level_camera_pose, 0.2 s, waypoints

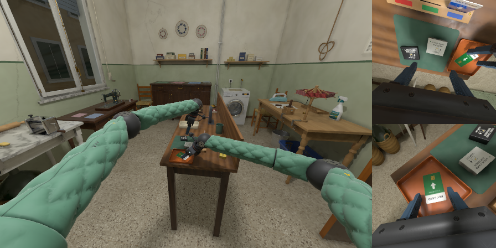R 0 551 739, -52 76 40, 61 0 79, 64. L 14 443 892, -26 96 4, -15 0 -99, 82. Camera 1382, 0 40 92, 100 0 0
R500638435448576540561500579064 L504611473474596504485500401082

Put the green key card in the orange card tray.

R501629434448576540561500579065
